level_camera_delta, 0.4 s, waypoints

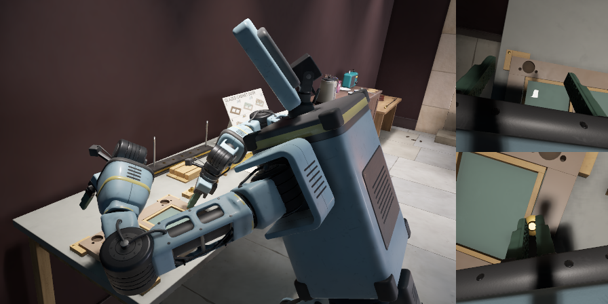R -82 657 1140, -43 90 2, 6 0 100, 12. L -323 527 916, -49 80 35, 58 0 81, 98. Base. Camera 707, 3 37 93, 100 -8 0

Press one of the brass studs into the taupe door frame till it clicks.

R500510500500500500488
